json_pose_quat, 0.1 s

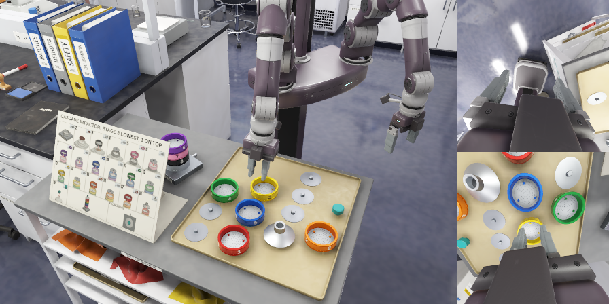R 339 -452 118, 2 -10 -99, -80 -60 5, 30. L 449 35 107, 0 0 -100, 0 -100 0, 94. Base. Camera 1050 -918 877, -70 36 -62, 49 87 -4
{"right": {"position": [0.339, -0.452, 0.118], "rotation": [0.042, 0.895, -0.443, 0.032], "gripper": 0.030}, "left": {"position": [0.449, 0.035, 0.107], "rotation": [0.001, -1.000, 0.000, 0.001], "gripper": 0.094}, "base": [0.000, 0.000, 0.000]}

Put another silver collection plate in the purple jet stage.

{"right": {"position": [0.384, -0.426, 0.097], "rotation": [0.024, 0.920, -0.391, 0.018]}, "left": {"rotation": [0.000, -1.000, 0.000, 0.001]}}
